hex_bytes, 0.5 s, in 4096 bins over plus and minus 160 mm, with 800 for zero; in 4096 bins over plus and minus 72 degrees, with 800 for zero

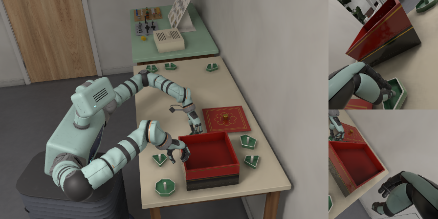R -14 886 936, 0 100 0, 95 0 32, 22, tips 13 22 105, 17 57 105, 3 56 105. L 75 1086 1333, 0 100 0, -61 0 79, 2, tips 13 -29 104, 17 -39 104, 3 -47 106. Base. Camera 1924, -4 57 82, 100 7 0

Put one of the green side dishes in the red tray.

8058027FF800800800BA78008008008008008008008008008B46A23738038086A4FFF800800800800800800800800800800800800
